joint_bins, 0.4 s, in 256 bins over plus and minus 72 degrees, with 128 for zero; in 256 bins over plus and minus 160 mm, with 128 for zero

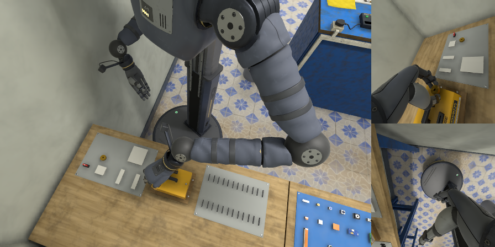R joints -45 9 0 122 39 -75 95, 175 -112 71, 9 92 -37, -8 -36 -93, 96, tips 15 -12 123, 21 106 124, 4 106 125, -13 107 122, -28 104 102. L joints 10 57 -54 119 14 -47 47, 389 210 103, -1 0 -100, -94 35 1, 20, tips 15 -28 124, 24 -63 125, 6 -63 125, -10 -43 56, -22 -42 51. Torso joints 876. Base. Camera 424 392 847, -31 -30 -90, -68 73 -1

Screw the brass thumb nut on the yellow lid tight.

128 128 128 128 128 128 128 255 128 128 128 128 128 128 128 128 128 128 128 128 128 128 128 116 89 143 126 89 58 184 72 129 129 128 127 125 128 128 124 128 128 128 131 128 130 131 129 128 128 128
